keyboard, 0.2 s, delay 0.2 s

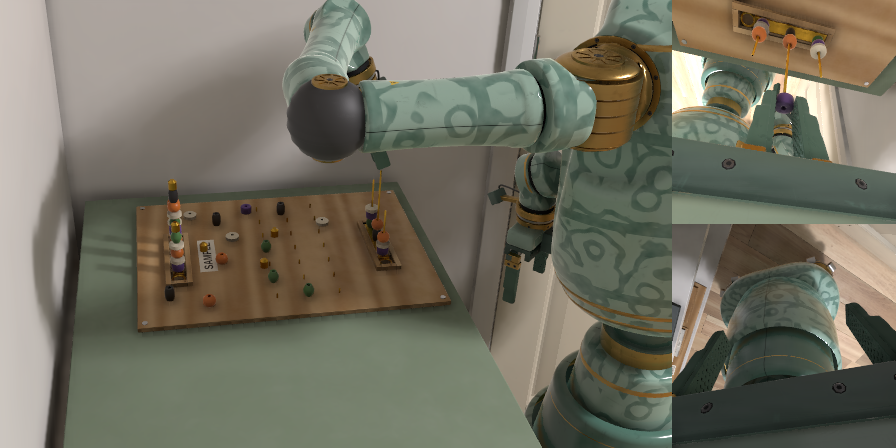R 360 868 1314, 0 100 0, 59 0 81, 110. L 84 584 1209, 34 94 7, -19 0 98, 17. Base. Camera 1583, 2 50 86, 100 -3 0

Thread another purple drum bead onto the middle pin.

L> f7 x17
